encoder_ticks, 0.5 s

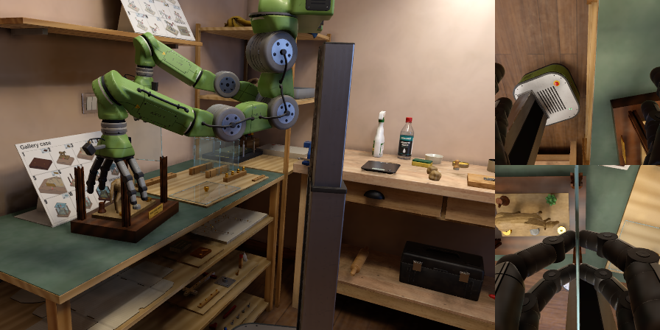R joints -21 11 86 22 111 155 -128, 554 -34 1173, 10 -2 -99, -15 -99 1, 0, tips 18 -6 146, 18 7 146, -18 6 146, -18 -6 146. L joints 35 -9 78 45 120 148 -119, 440 450 1045, 0 0 -100, 92 -39 0, 126, tips 18 74 147, 18 -74 147, -18 -74 147, -18 74 147. Torso joints 823. Base. Camera 20 1378 1356, 10 -97 -23, -99 -11 4
1814,2178,3030,2303,3309,3806,587,0,18,-6,146,18,7,146,-18,6,146,-18,-6,146,2448,1941,2930,2556,3408,3736,696,126,18,74,147,18,-74,147,-18,-74,147,-18,74,147,823,0,0,2048

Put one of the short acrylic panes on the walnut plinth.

1807,2134,3032,2351,3317,3787,607,0,18,15,134,18,-22,127,-18,-26,127,-18,24,126,2448,1941,2930,2556,3408,3736,696,126,18,74,147,18,-74,147,-18,-74,147,-18,74,147,823,0,0,2048
